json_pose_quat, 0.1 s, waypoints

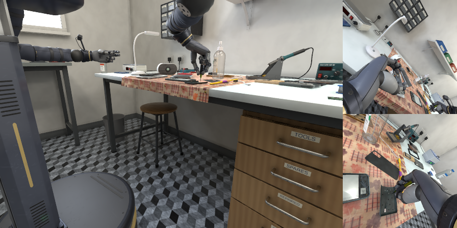R 497 -330 812, 0 -9 -100, 70 -71 7, 3, tips 15 38 124, 24 58 126, 6 53 125, -10 41 62, -21 40 56. L 471 230 904, 29 -96 0, -96 -29 0, 35, tips 15 -22 124, 24 -72 125, 6 -72 125, -10 -40 66, -22 -39 59. Base. Camera -222 -693 856, 77 56 -29, 59 -81 0
{"right": {"position": [0.497, -0.330, 0.812], "rotation": [0.044, 0.924, 0.379, -0.016], "gripper": 0.003, "thumb": [0.015, 0.038, 0.124], "index": [0.024, 0.058, 0.126], "middle": [0.006, 0.053, 0.125], "ring": [-0.010, 0.041, 0.062], "little": [-0.021, 0.040, 0.056]}, "left": {"position": [0.471, 0.230, 0.904], "rotation": [0.420, 0.568, -0.421, 0.569], "gripper": 0.035, "thumb": [0.015, -0.022, 0.124], "index": [0.024, -0.072, 0.125], "middle": [0.006, -0.072, 0.125], "ring": [-0.010, -0.040, 0.066], "little": [-0.022, -0.039, 0.059]}, "base": [0.000, 0.000, 0.000]}

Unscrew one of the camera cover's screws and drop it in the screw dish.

{"right": {"position": [0.504, -0.332, 0.810], "rotation": [0.008, 0.921, 0.382, -0.073], "gripper": 0.000, "thumb": [0.016, 0.045, 0.122], "index": [0.023, 0.052, 0.124], "middle": [0.006, 0.052, 0.124], "ring": [-0.010, 0.041, 0.059], "little": [-0.021, 0.041, 0.055]}, "left": {"thumb": [0.016, -0.023, 0.124], "index": [0.024, -0.071, 0.125], "little": [-0.021, -0.039, 0.059]}, "base": [0.000, 0.000, 0.001]}
